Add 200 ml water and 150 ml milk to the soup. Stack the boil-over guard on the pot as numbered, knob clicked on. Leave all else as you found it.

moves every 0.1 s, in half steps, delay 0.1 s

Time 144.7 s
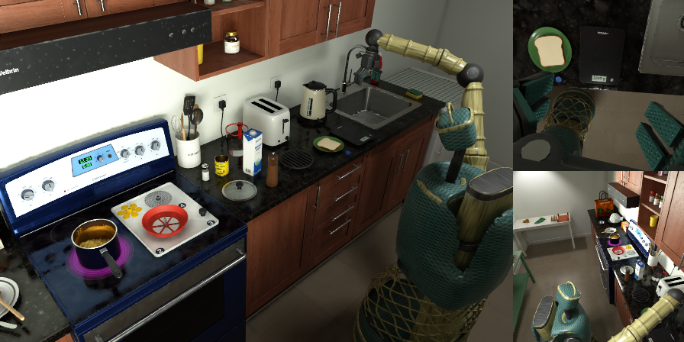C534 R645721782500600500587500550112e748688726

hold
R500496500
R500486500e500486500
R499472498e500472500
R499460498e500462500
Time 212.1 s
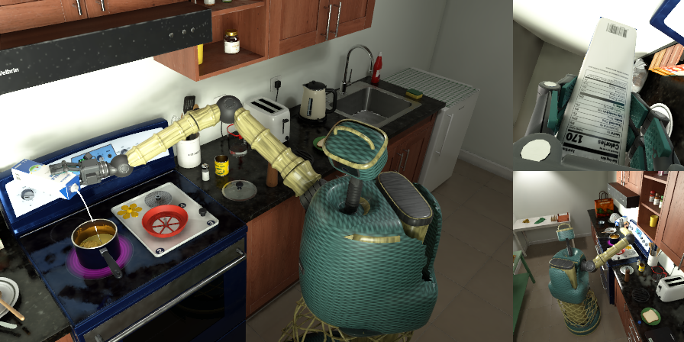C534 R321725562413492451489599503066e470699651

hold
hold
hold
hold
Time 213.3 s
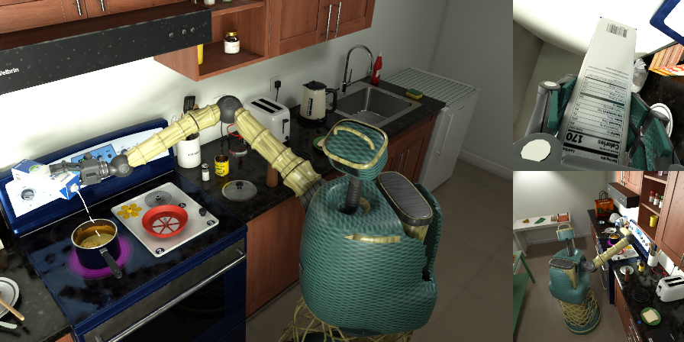C534 R321725562413492451489599503066e470699651

R502504499502500506500
R503506497501500507500
R503508497502500509500
R503506497502500509500
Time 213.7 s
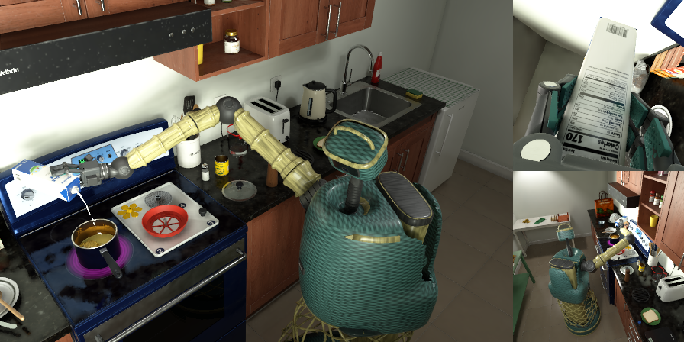C534 R321727562414490451485599505066e470700652

R502502499
R502494499499500498500
R500486497498500491500
R500474497496500483500
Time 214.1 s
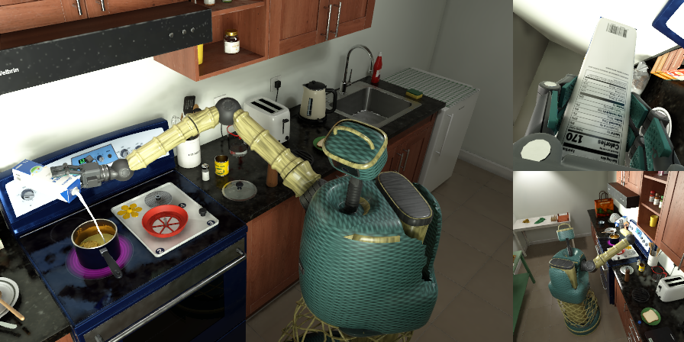C534 R321727562414489451484599505066e469702652

R502468499492500475500
R502474499490500469500
R502486499490500467500
R503506497489500465500
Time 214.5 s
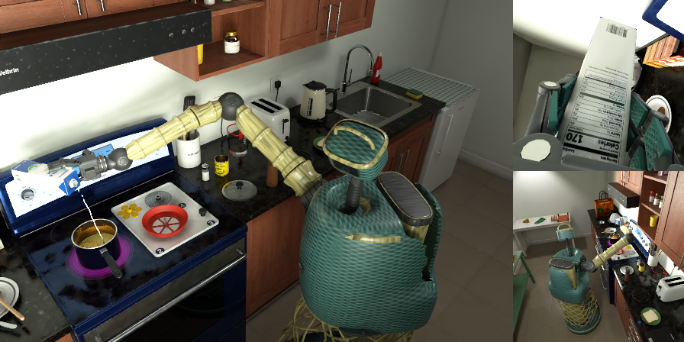C534 R321722562413503451504600499066e472695650

R506522498489500462500
R510530497488500461500
R512528495488500461500
R513528494488502461500
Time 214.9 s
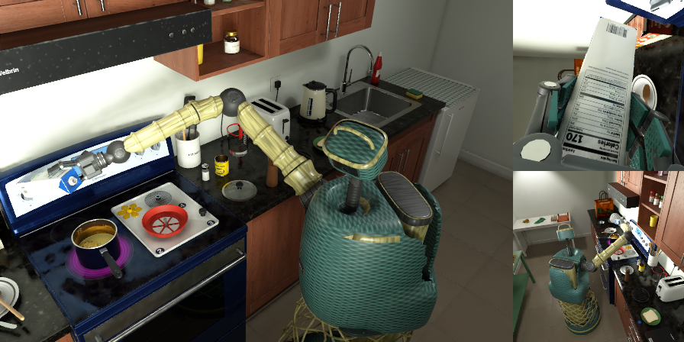C534 R322728562417524449533594489066e474689647

R520524493489502462500
R546512489490500464500
R575500489489500465500e540456500
R593488486489500465500e552450506
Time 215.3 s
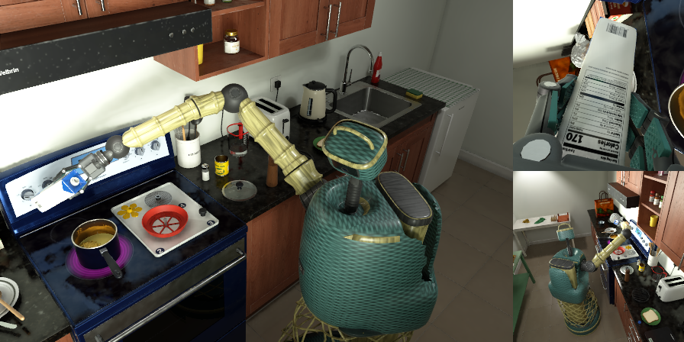C534 R330732560427543447560578481066e476682643

R600486485489500465500e555450506
R601488482490496464500e554458511
R604492483490492464500e548472519
R606494486489488462500e540488529
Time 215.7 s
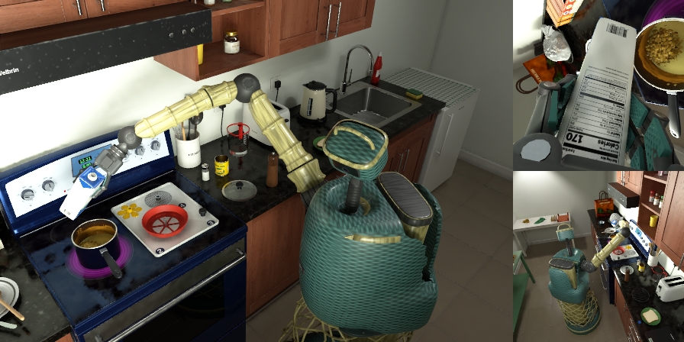C534 R351730557442557441579556476066e488672644

R607500487489484459500e533500532
R606504486492482460500e523508530
R603508486493482458500e515510527
R603514486493482458500e511510522
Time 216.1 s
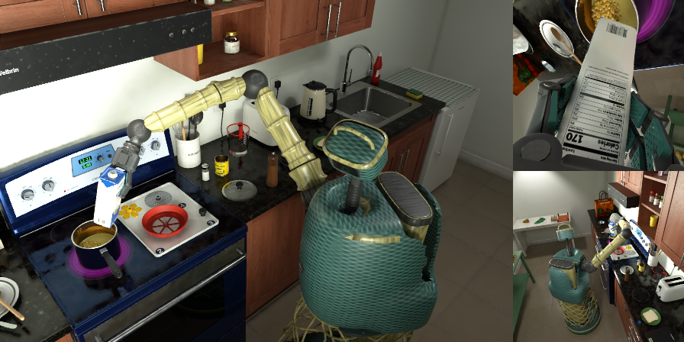C534 R374731554469566431595526482066e495671650

R602520487495480460500e507512520
R600528488498480473500e512514526
R599534489500480487500e521516534
R600540491499480496500e525518539
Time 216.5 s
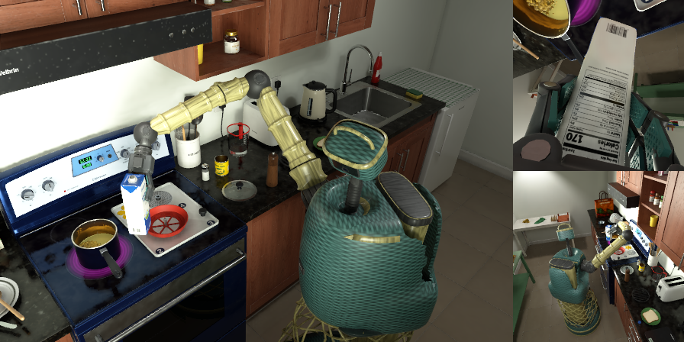C534 R396736551496568427600501495066e498673655

R599542492500480500500e525520539
R590544492500480500500e521520534
R582542491500482500500e516520531
R570538493500486500500e512518526
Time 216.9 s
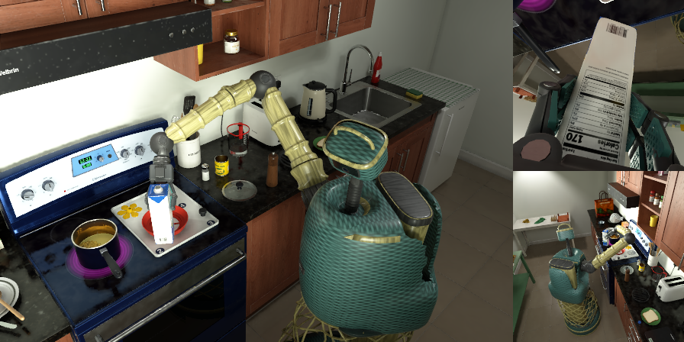C534 R416745549507568427600500509066e504676663

R559532495500488500500e513514521
R547524497e513510515
R536518496e512506514
R526512496e508504509
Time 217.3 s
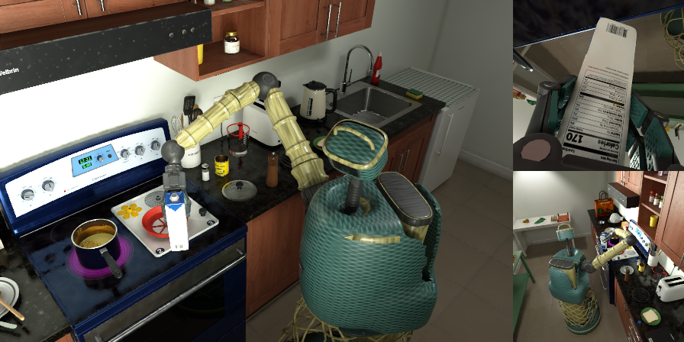C534 R428752548511568428599500515066e507679667

R516506497
hold
R502498499
hold
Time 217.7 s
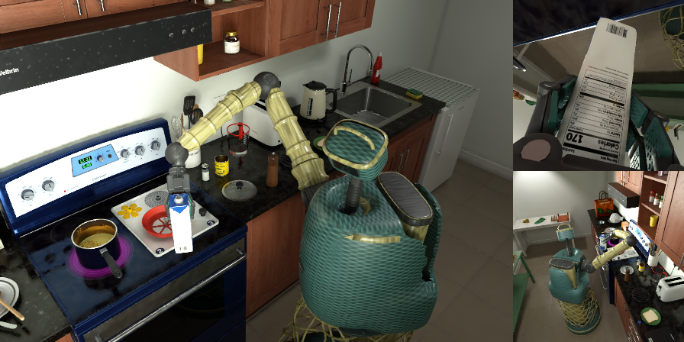C534 R431754548511568428599500515066e508680668

hold
B499500497
B495500490
B490500479
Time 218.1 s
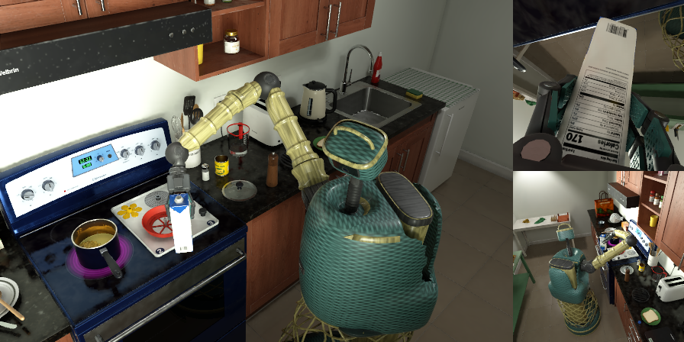C534 R431754549511568428599500515066e509680669

R505496503 B486500467
B481501456
R503496503 B477501447
B473501440
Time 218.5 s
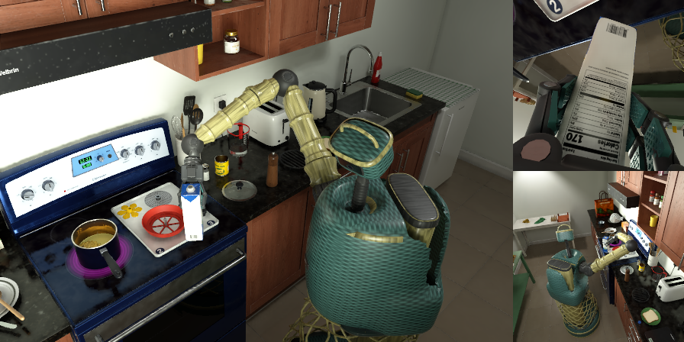C534 R442754568503568427600500504066e528680677

B470502433
B467502427
B466502424
R503498499 B465503422
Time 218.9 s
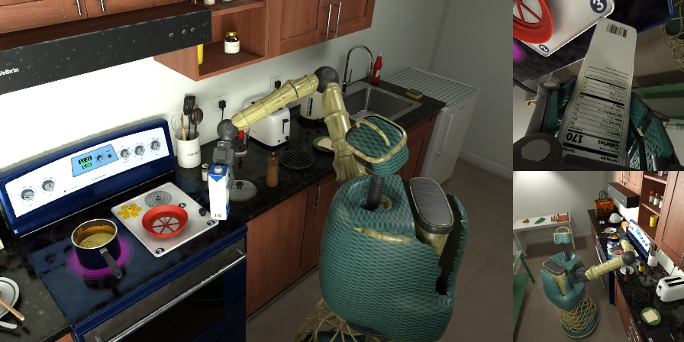C534 R467754599488568428599500483066e573680687

B465503422
B466502426
B468502430
B470502433
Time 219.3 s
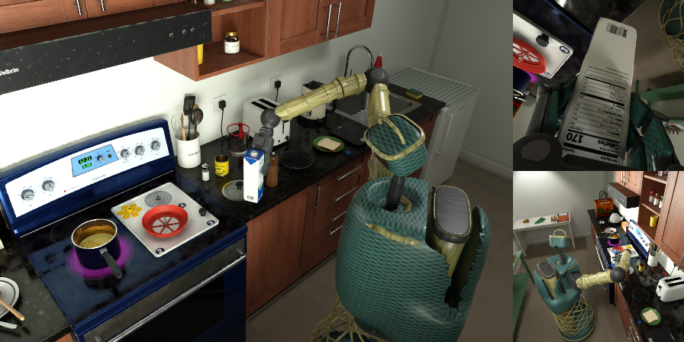C534 R502754626471568433592500461066e626680688

R499498498 B473502439
R498498498 B476502448
B481501459
B486501470
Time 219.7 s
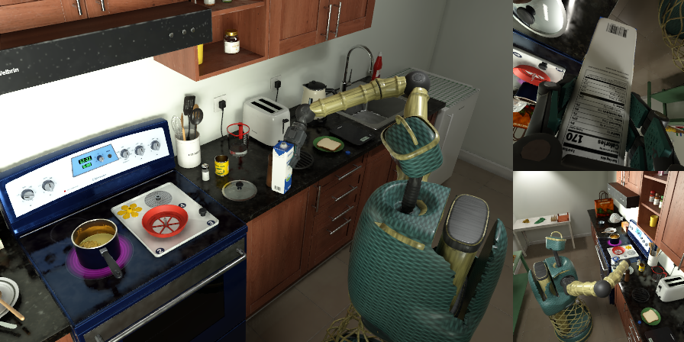C534 R533754641459568439583500445066e667680679

R494500497 B490501479
B495501489
R496498498
hold
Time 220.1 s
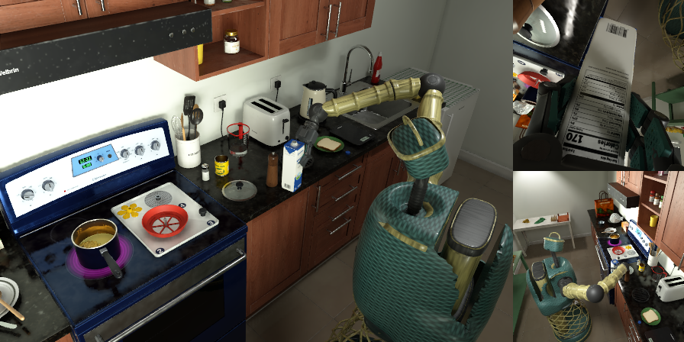C534 R542753644457568441581500441066e681680674

hold
hold
hold
hold
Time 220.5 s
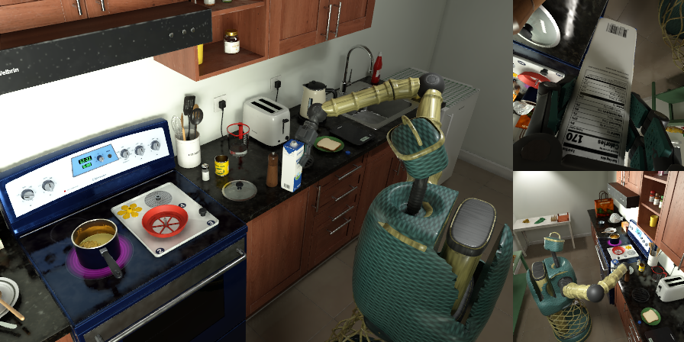C534 R541754644457568441581500441066e681680674

R502498504 B500500500
R507498511
R510500521
R514500531
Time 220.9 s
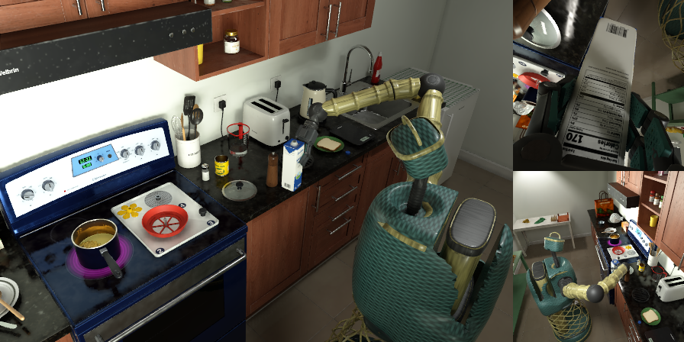C534 R542754646457568441581500441066e682680674

R521502542
R526502552e527524510
R527502566e527530514
R522502580e521530514
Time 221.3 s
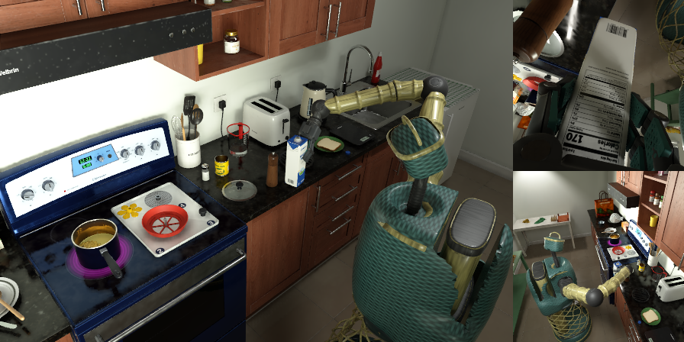C534 R547754656457568441581500441066e686684675

R515504591e507528515
R505506601e493524518
R488506601e470518520
R469506598e448512522
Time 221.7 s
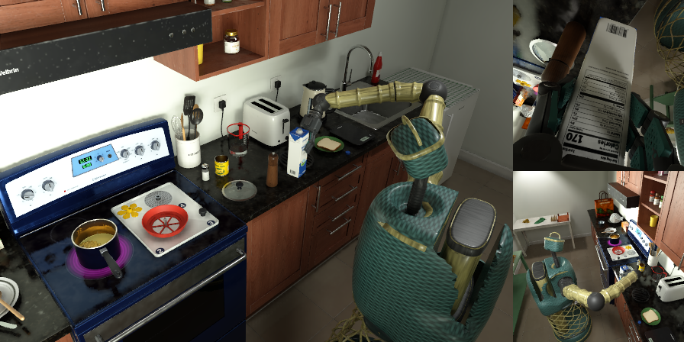C534 R550756677457568441581500441066e688690679

R447504586e426504521
R428504575e408500519
R413504560e396500516
R404506545e391502512
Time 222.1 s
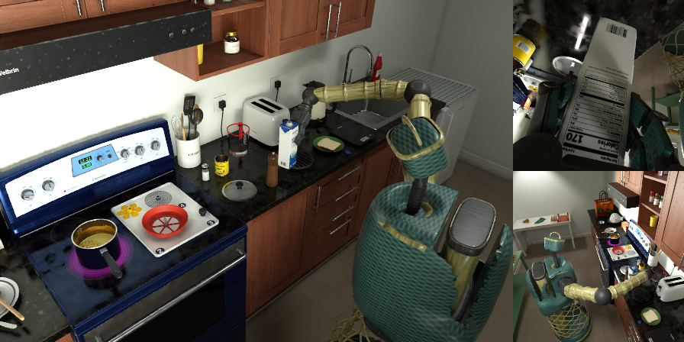C534 R538757695457568441581499441066e673691683

R399508531e389504508
R396508518e391506504
R399510507e398508500
R406514497e406512497
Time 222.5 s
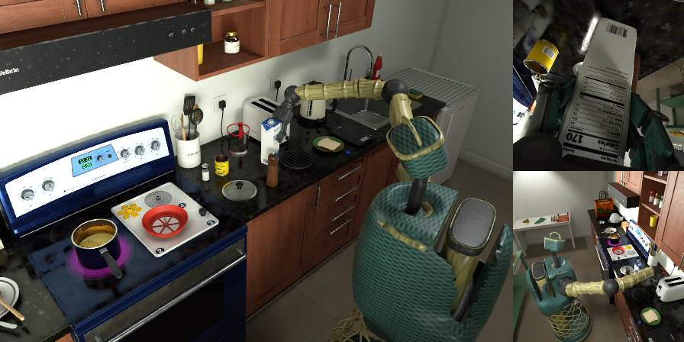C534 R517759702457568441581499441066e650692685

R419520488e420514496
R431526483e434516497
R451532484
R473536490
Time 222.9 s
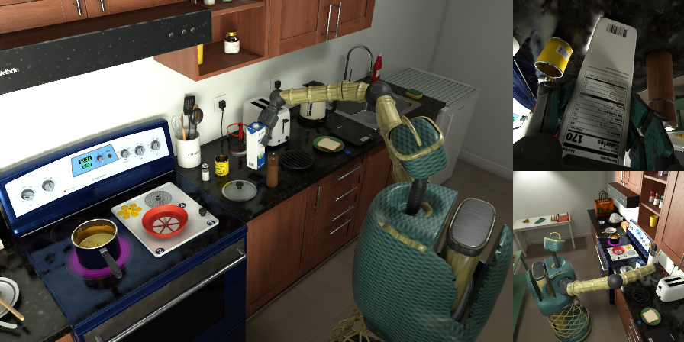C534 R500764701457568441581500441066e632695685

R488534495
R496528498
R500518498
R500508498
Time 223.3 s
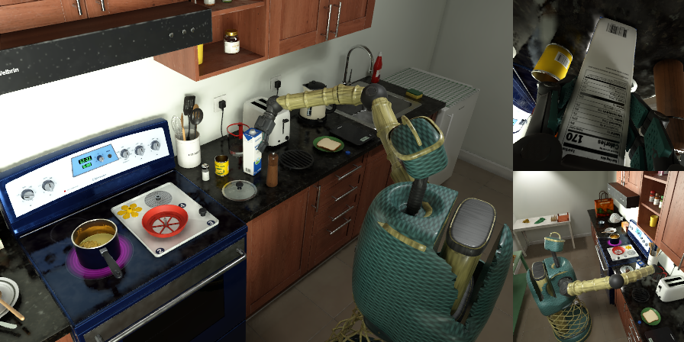C534 R498772700457568441581500441066e628698686

R500502498
hold
hold
R500498500500500500500
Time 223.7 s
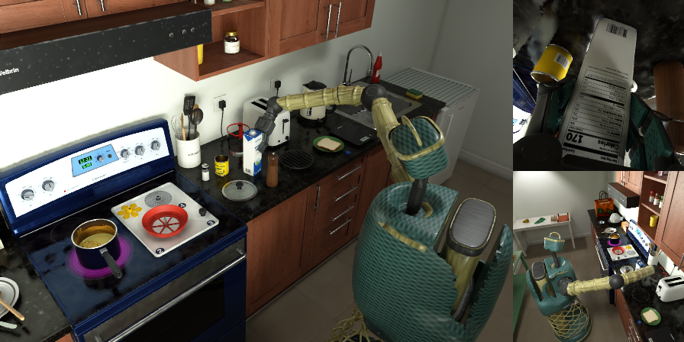C534 R498772700456568441580500441066e628698686

hold
hold
hold
R500498498500500500500
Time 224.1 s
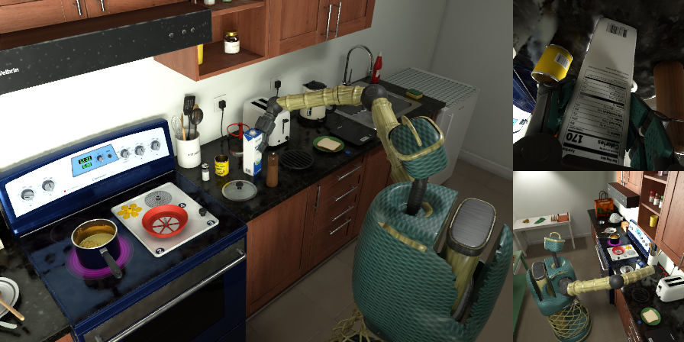C534 R498772700456568441580500441066e628699686

hold
hold
hold
R500498498500500500533
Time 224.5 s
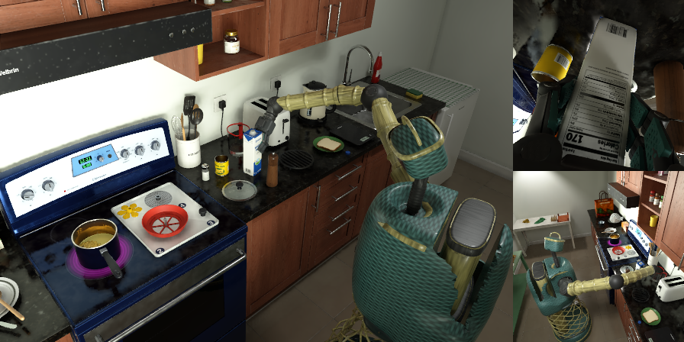C534 R498772700456568441580500441066e628699686

hold
hold
hold
R500500500
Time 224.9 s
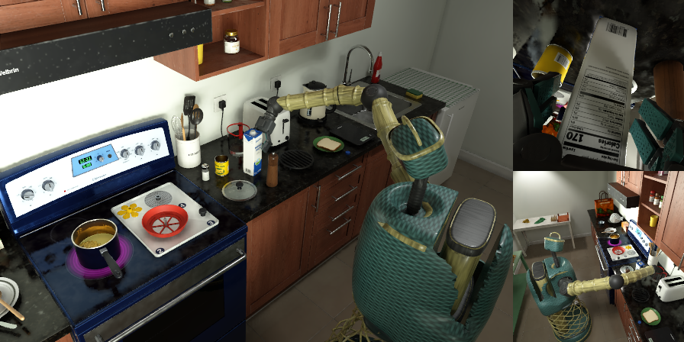C534 R498772700456568441580500441099e628698686

R502500500
R504498504
R509490511
R515482519
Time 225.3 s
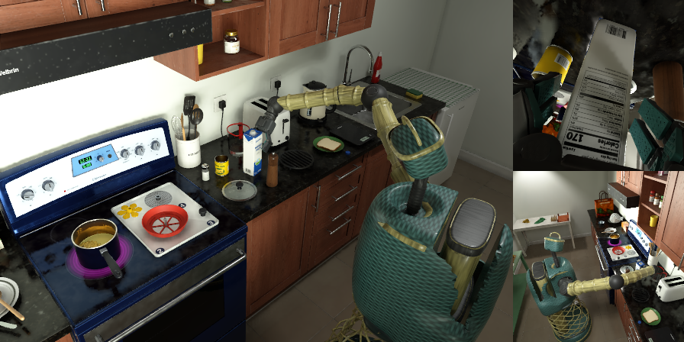C534 R499772701456568441580500441099e628699686

R522474528
R528470534502498498500
R535466537
R545462535500500500500
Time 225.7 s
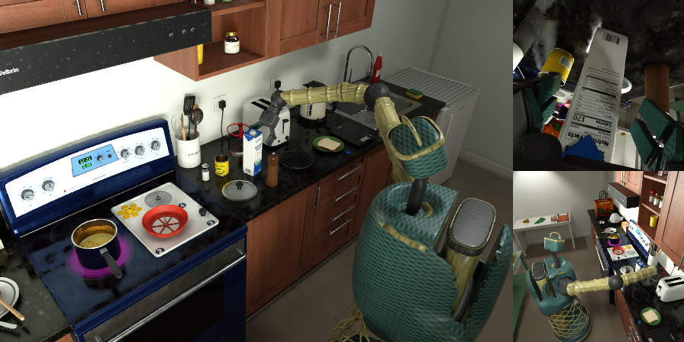C534 R504766708457569441581500441099e631698686

R565458521
R580458500e584482500
R584458474e596478497
R578460450e599472489
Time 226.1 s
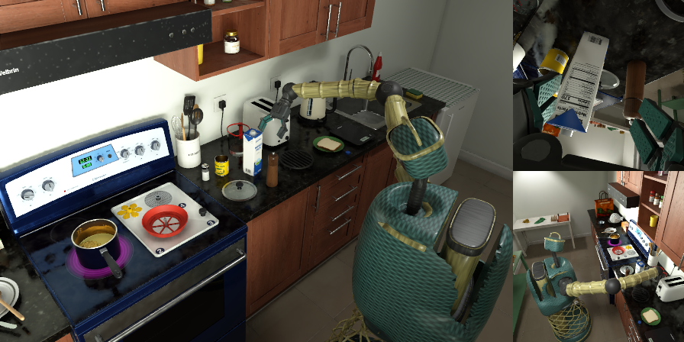C534 R519758711456568441581501441099e644694686

R566460427e592470483
R553462408e582470478
R540464397e570470475
R530464394e558470474
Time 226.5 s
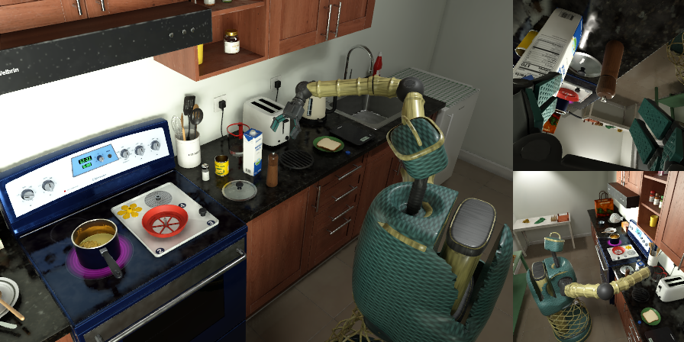C534 R532750694456568441580501441099e664688683

R522466397e544472475
R515470405e534474476
R512474419e526478478
R511478431e521482482
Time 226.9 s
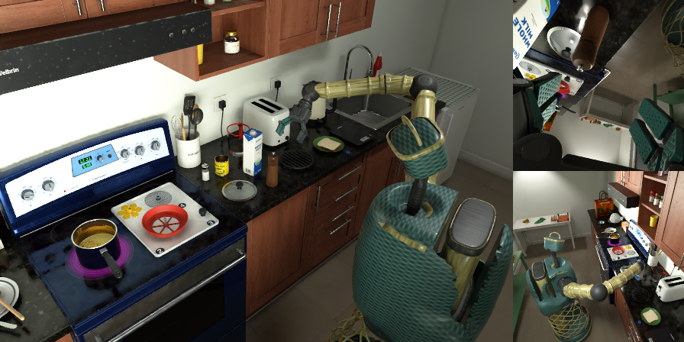C534 R537743673456568441581501441099e675682677

R510482445e517486485
R509486459e515490489
R506490472
R503494484
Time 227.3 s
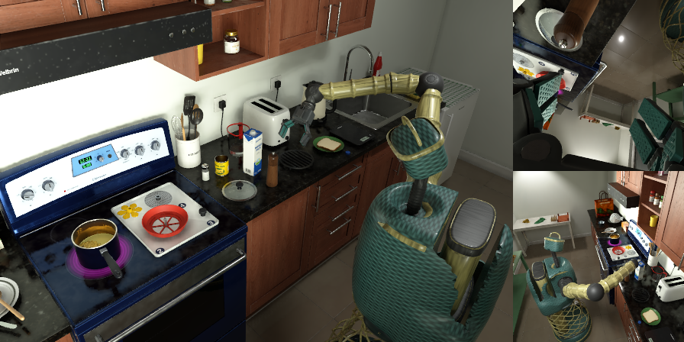C534 R539739662457568441581500441099e680679673

R500496494
hold
hold
R500500498 B500500501
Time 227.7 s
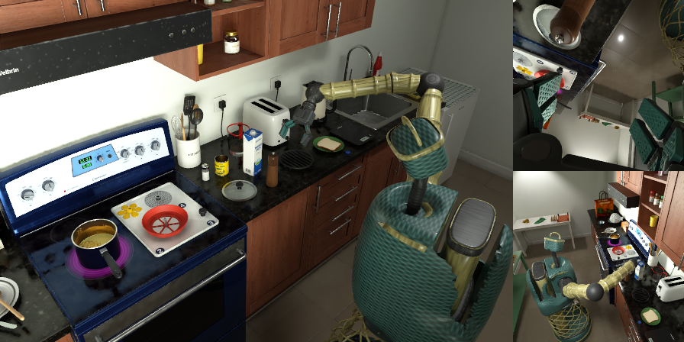C534 R539739661457568441581500441099e680678673

B503500507
B508500517
B513500528
R492502499 B518501539
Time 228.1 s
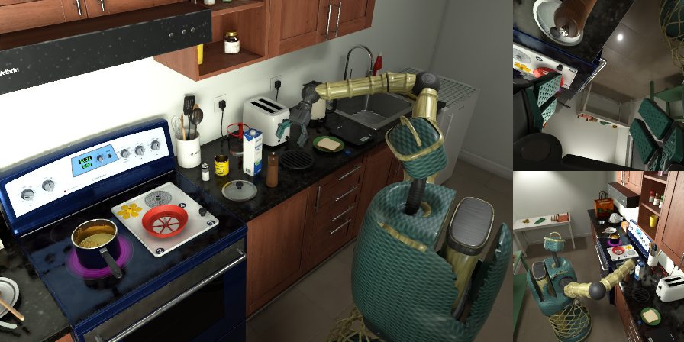C534 R533739658459568440583500444099e676678675

R494500497 B522501550
B526501557
R496500497 B529502564
B531502571
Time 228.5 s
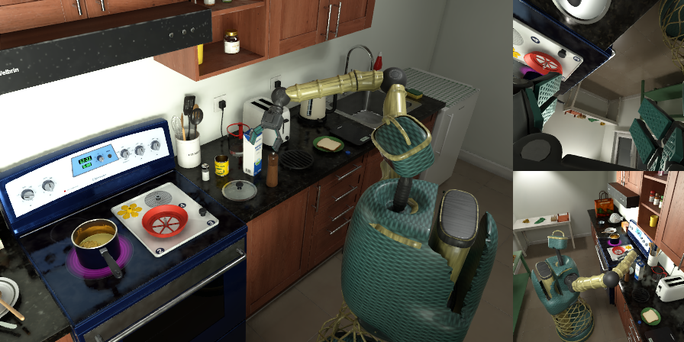C534 R502739645469568434591500458099e644678683

B533502574
R500500496 B535502576
B535503578
B534503577
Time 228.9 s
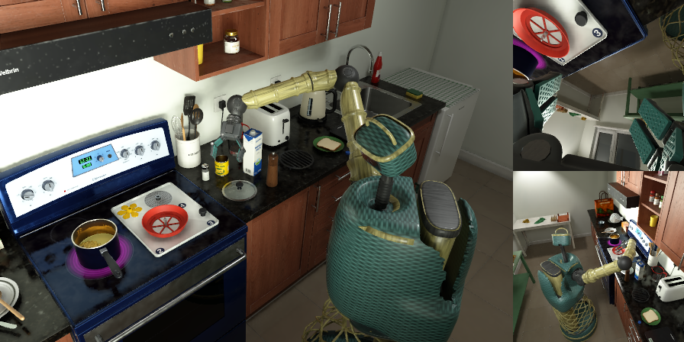C534 R464739618485568428598500480099e594678687

B533502572
B531502566
B528502562
R501498498 B524502554
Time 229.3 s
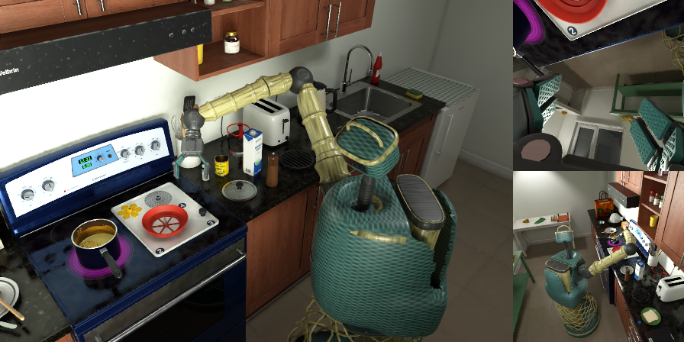C534 R433739584501568427600500502099e544678680

B520501544
B516501534
R506496503 B511501524
B505501513
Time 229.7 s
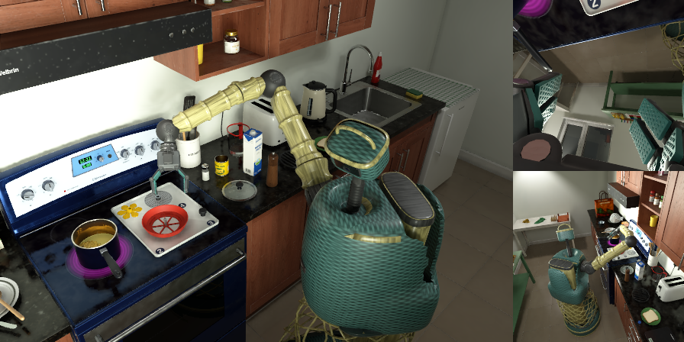C534 R420739562510568428599500514099e514678670

R504498505
hold
hold
hold
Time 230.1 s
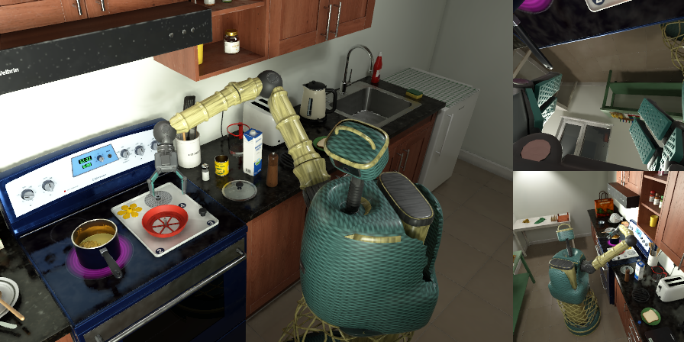C534 R419739561511568428599500515099e511678668

hold
hold
hold
R500500497
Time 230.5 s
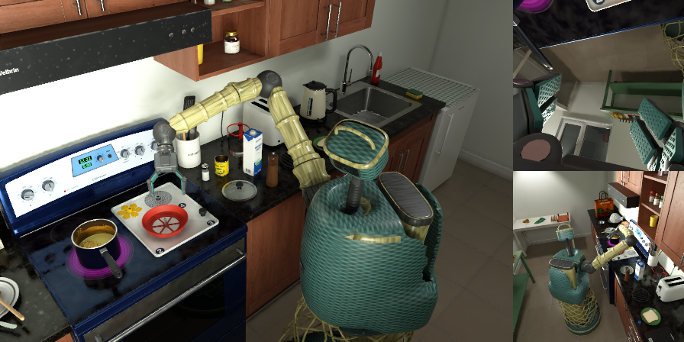C534 R419739561511568428599500515099e510678668

hold
B500500500
R500502500
R498506504503502500500
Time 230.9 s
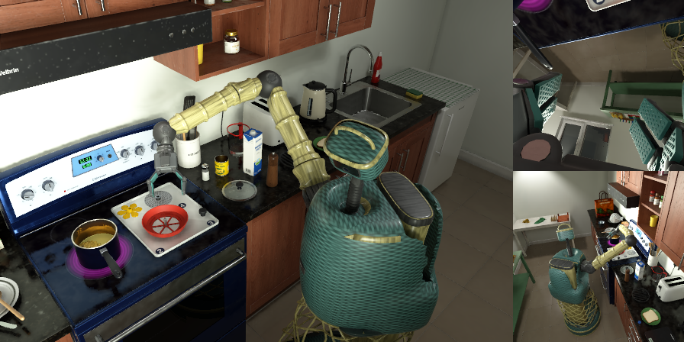C534 R419739560511568428599500515099e510678668

R495514510510504499500
R493522517514506498460
R490534522518510500460
R488542529524512500460
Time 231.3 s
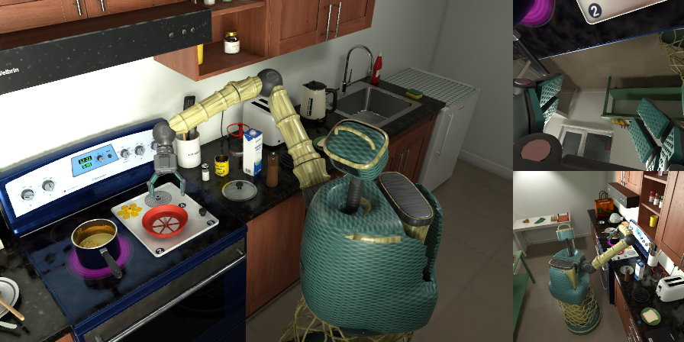C534 R417743563509573433599498511089e511676666

R485552537530514498460e502456456
R480562544534518497478e498450443
R475572551540520497500e493442424
R475576559544522499500e485438407
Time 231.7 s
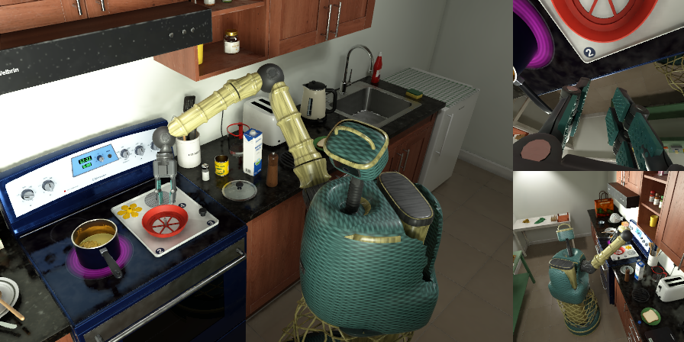C534 R413755572503587450600495499034e511667657

R475576559544522499500e476440396
R476572555543520497500e468450393
R478564545538518498500e465462395
R483556536534516500500e466470403
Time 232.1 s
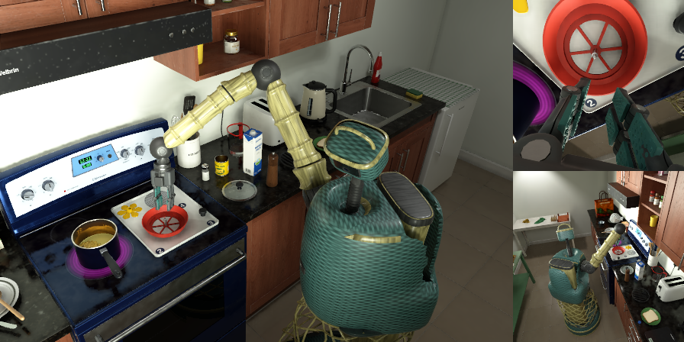C534 R408772585500598479598496482034e506655637

R490544525528514499500
R493534517521510500500
R496524511516506500500
R500516506510504499500
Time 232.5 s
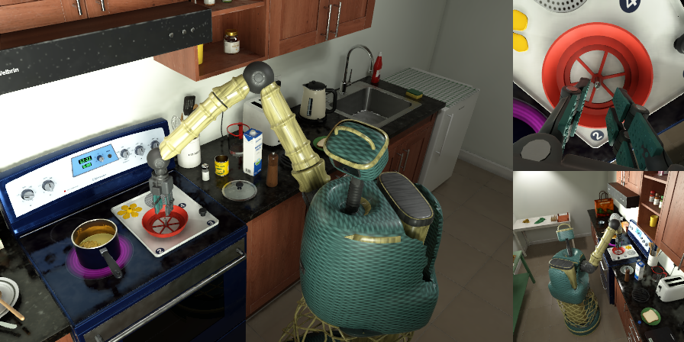C534 R406781590500600497596499473034e499651619

R500508503
R500502500
hold
hold
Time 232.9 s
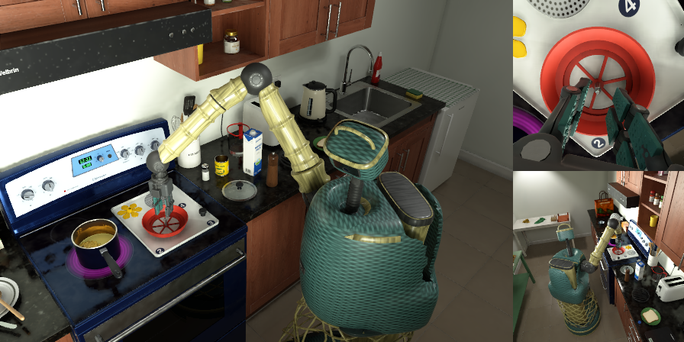C534 R406782591500600500596500472034e497650615

R500502497
R499506498
R500512500
R500518500
